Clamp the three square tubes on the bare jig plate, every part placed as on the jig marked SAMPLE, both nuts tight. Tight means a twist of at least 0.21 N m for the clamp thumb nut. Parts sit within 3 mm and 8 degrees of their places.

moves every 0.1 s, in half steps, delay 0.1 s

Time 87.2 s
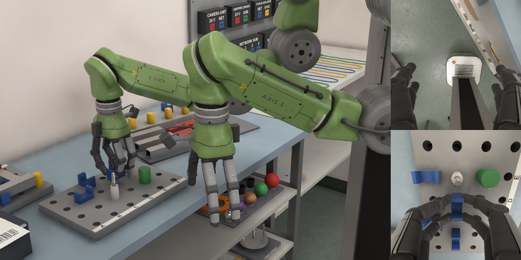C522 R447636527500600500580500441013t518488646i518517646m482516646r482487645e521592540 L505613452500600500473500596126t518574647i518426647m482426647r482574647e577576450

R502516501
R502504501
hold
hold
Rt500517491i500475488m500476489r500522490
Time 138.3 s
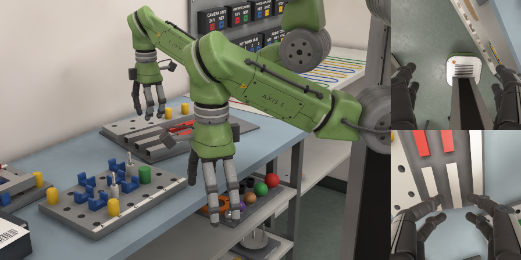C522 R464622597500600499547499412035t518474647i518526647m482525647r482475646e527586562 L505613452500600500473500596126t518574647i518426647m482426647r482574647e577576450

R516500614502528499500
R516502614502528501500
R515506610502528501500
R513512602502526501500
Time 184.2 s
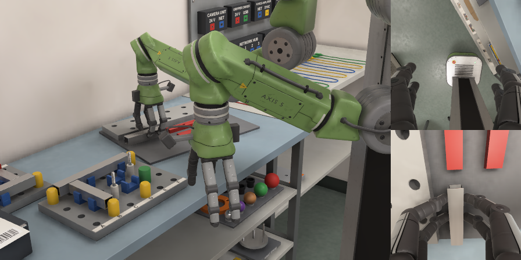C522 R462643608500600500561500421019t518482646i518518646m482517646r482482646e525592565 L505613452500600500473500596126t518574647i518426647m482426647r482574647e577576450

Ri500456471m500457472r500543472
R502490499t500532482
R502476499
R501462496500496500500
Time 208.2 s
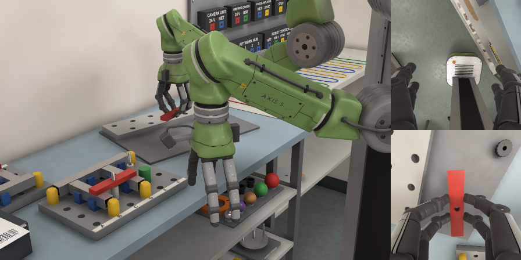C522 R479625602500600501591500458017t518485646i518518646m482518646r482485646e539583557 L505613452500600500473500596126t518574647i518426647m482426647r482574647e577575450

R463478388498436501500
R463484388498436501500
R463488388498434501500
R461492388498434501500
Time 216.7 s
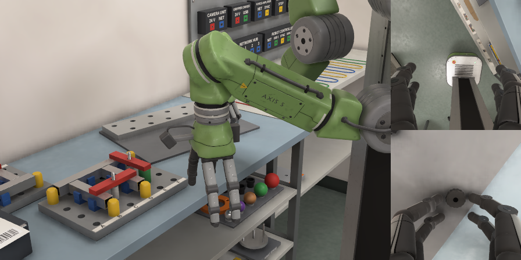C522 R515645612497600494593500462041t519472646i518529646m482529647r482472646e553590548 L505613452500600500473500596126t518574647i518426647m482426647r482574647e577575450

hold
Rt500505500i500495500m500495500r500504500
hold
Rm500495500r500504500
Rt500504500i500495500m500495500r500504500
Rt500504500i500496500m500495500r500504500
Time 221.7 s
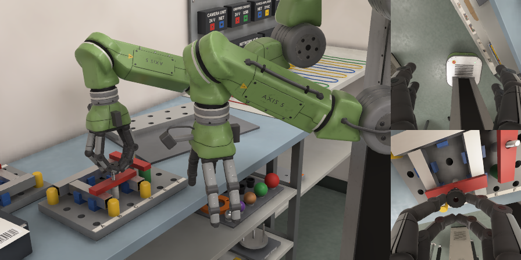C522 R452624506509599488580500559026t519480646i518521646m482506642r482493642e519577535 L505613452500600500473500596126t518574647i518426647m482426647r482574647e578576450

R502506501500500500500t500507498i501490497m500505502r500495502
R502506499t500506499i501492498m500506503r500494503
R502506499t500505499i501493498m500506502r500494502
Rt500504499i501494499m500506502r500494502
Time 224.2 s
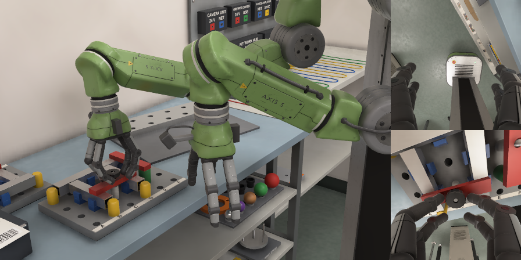C522 R452628506509599488580500559038t519473647i518527647m482524646r482476646e519580535 L505613452500600500473500596126t518574647i518426647m482426647r482574647e578576450

R499498504504500501500
R496498509510500506500r500499500
R493498512513500511500
R492500515516500512500
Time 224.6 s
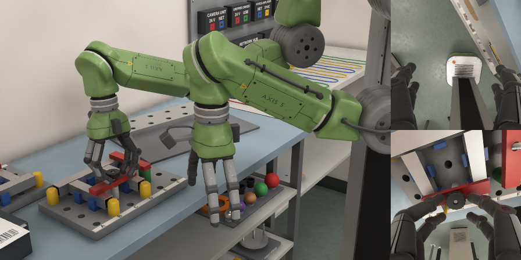C522 R451628507507600493580499559038t519473647i518527647m482526647r482474646e520580534 L505613452500600500473500596126t518574647i518426647m482426647r482574647e578576450

R493498512513482511500
R498498507506450507500
R501498502501428502500
R502500499500420500500
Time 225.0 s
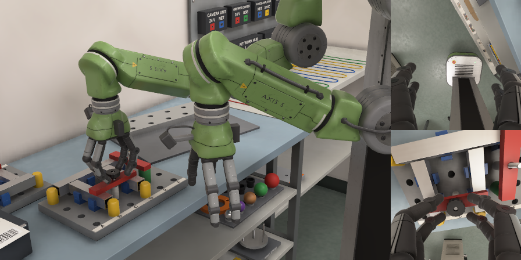C522 R450628509501600500564499577038t519473647i518527647m482527647r482474646e521579534 L505613452500600500473500596126t518574647i518426647m482426647r482574647e578576450

R502498499500420500500
R502498501500420500500
R502500501498438501500
R502500501498470501500
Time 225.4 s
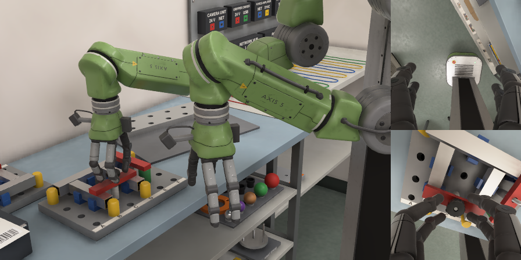C522 R450628509501600501511499599038t519473647i518527647m482527647r482474646e522576534 L505613452500600500473500596126t518574647i518426647m482426647r482574647e578576450

hold
R502498499
hold
Rt500506500i500494500m500494500r500505500
Rt500512500i500489500m500489500r500510500
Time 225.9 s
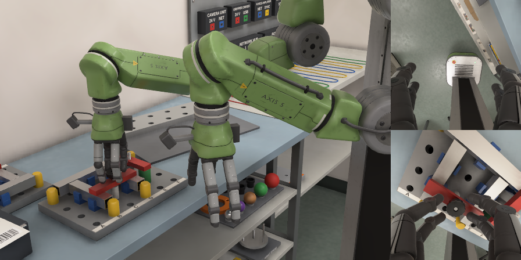C522 R450628509501600500504500600038t519473647i518527647m482526647r482474646e522576534 L505613452500600500473500596126t518574647i518426647m482426647r482574647e578576450

Rt500512500i500488500m500488500r500511500
Rt500502499i500498499m500498499r500502500
Rt500509497i500486495m500486495r500513496
Rt500503500i500497500m500497500r500502500
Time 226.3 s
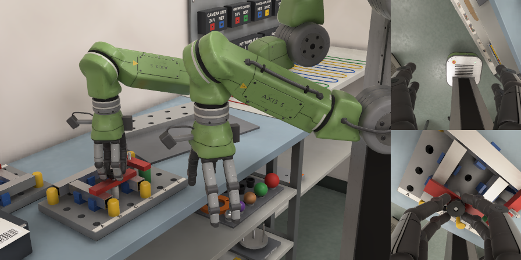C522 R450628509501600500504500600018t519483646i518517646m482517646r482482646e522576534 L505613452500600500473500596126t518574647i518426647m482426647r482574647e578576450

Rr500503501
Rt500504498i500493497m500494498r500506498
Rt500516492i500475487m500476487r500524488
Rt500518490i500472484m500473484r500527485
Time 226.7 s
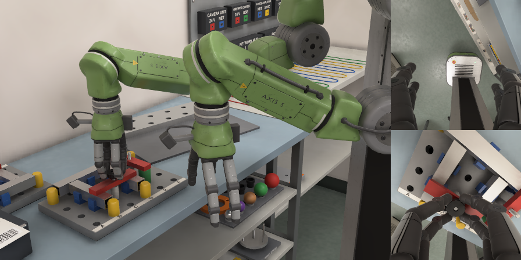C522 R450628509501600500504500600009t519488646i518513645m482512645r482488645e522576534 L505613452500600500473500596126t518574647i518426647m482426647r482574647e578576450

R502498499500524500500t499513494i500480490m500482491r500517492
R502496499500570500500t499515493i500478489m500480490r500519490
R502496499500604500500t498512495i500480491m500484492r500516492
R501496498502616499500t498513494i500479490m500484492r500517491
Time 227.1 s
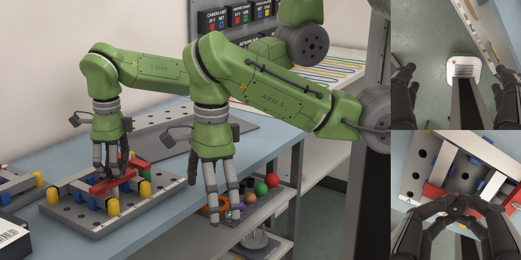C522 R450629509501600500536500593002t520492644i518510644m482505643r482494643e522579534 L505613452500600500473500596126t518574647i518426647m482426647r482574647e578576450

R500496500502618499500
R500496500500616500500t498511495i500481491m500486493r500515493
R500496500500616500500t498508496i500484493m500490495r500511495
R501496502500616500500t498506498i500487495m500492497r500509497
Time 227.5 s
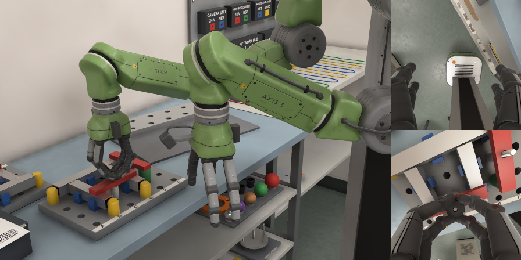C522 R450629509501600500595499532002t520492644i518510645m482505643r482494643e521582534 L505613452500600500473500596126t518574647i518426647m482426647r482574647e578576450

R501496502500616500500t498504498i500490496m500495498r500506497
R501498502500618500500t498503499i500492497m500497499r500504498
R501498502500618500500t498501499i500495498m500499499r500501499
R502498501502616499500t498500500i500497499m500501500r500499500
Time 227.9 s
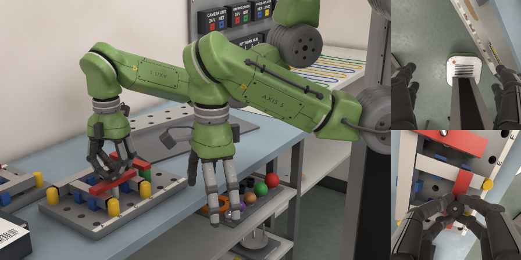C522 R450628509500600499586499449004t520490645i518510645m482506644r482492644e520586534 L505613452500600500473500596126t518574647i518426647m482426647r482574647e578576450

R503498503502616499500t498500500i500499500m500502501r500498501
R503498503500616500500i500497499m500501500r500501500
R503498503500616500500t499503499i500495498m500498499r500502499
R505498503500616500500i500496498m500499499
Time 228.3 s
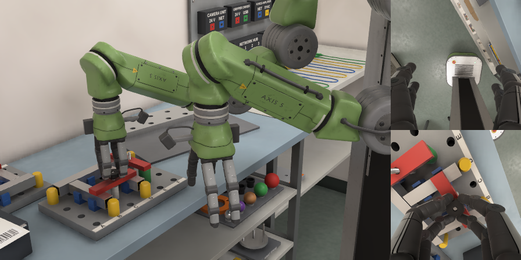C522 R449628509500600499517500401006t520489646i518511646m482508644r482492645e519589533 L505613452500600500473500596126t518574647i518426647m482426647r482574647e578576450

R505498503500618500500t499502499m500499500r500500499e498506501
R504498501500618500500t499500499i500497498m500501500r500499500
R506498500500616500500t499500500i500498499
R506498500500616500500t499501500i500496499m500499500r500501500
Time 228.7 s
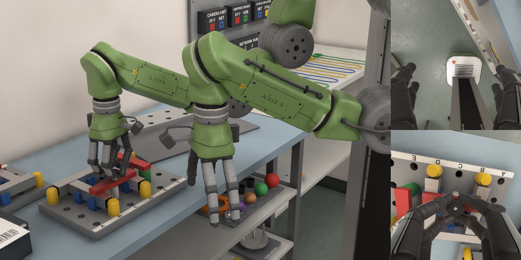C522 R449628509499600500436500423006t520489645i518512645m482508644r482492644e519591533 L505613452500600500473500596126t518574647i518426647m482426647r482574647e578576450

R506498500500616500500t499504498i500491497m500494498r500505498
R504498499500616500500t499507497i500487495m500491496r500508496
R504498499500616500500t498505498i500490496m500493498r500505498
R506498498500616500500t498503499i500493497m500496499r500503499
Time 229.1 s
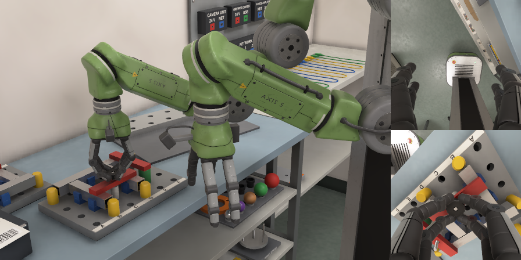C522 R449629510499600500400499499004t520490645i518511645m482507644r482493644e518594533 L505613452500600500473500596126t518574647i518426647m482426647r482574647e578576450

R504498499500592500500t498502499i500495498m500499499r500501499
R504498499500544500500t499501500i500497499m500501500r500499500
Rt499500500i500498499m500502500r500498500
Rm500502501r500498501
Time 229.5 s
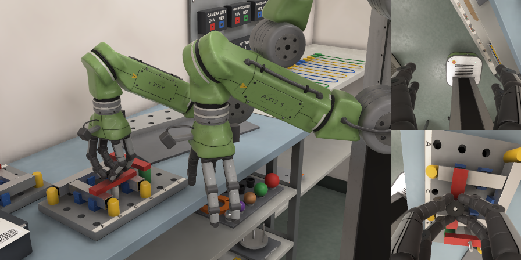C522 R450629510499600501413499549006t520490646i518511646m482508644r482492644e518594533 L505613452500600500473500596126t518574647i518426647m482426647r482574647e578576450

R503498497500500500500
hold
hold
Rt499500500i500498499
Rt499496500i500502500m500505501r500494501
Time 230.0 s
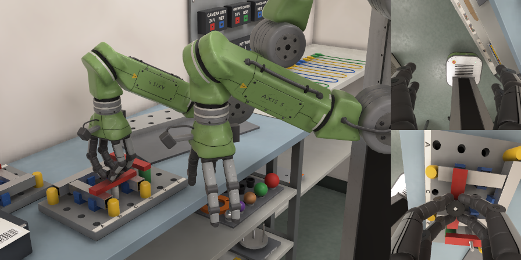C522 R450628510499600501413499550006t520489646i518512646m482509645r482492645e518594533 L505613452500600500473500596126t518574647i518426647m482426647r482574647e578576450

Rt499493501i500506501m500509502r500490502
Rt499492501i500507501m500510502r500489502
Rt499493501i500506501m500509501r500489502
Rt499497501m500504501
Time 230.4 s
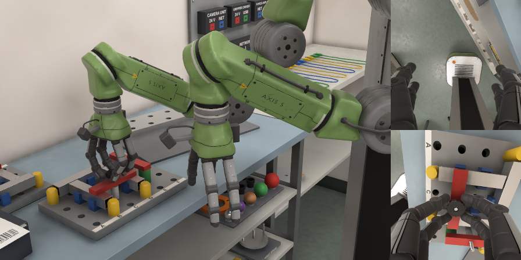C522 R450628509499600501413499549021t519481646i518518646m482518646r482482646e518594532 L505613452500600500473500596126t518574647i518426647m482426647r482574647e578576450

Rt499499500i500501500r500498500
hold
R503498503500474500500r500501500
R502498501500432500500
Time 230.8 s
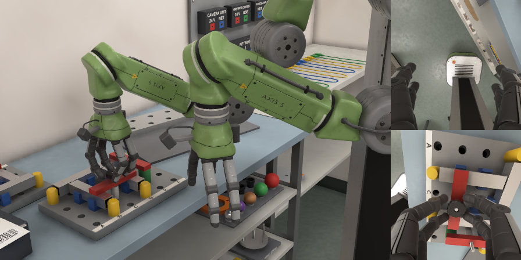C522 R450628509499600501410499543023t518481647i518519647m482520647r482480646e518594532 L505613452500600500473500596126t518574647i518426647m482426647r482574647e578576450

R502498501500400500500
R502500501500390500500
R502498501500388500500
R502498499500388500500
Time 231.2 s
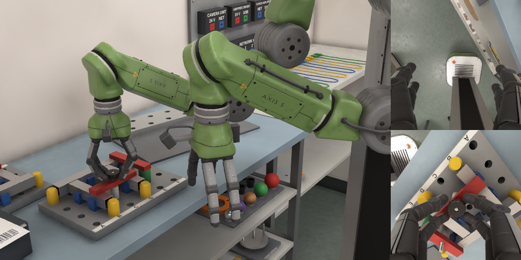C522 R450628509499600500406499467023t518481647i518519647m482520647r482481647e519592533 L505613452500600500473500596126t518574647i518426647m482426647r482574647e578576450

R502500499500390500500
R500498500500390500500
R502498501500388500500
R502498501500388500500
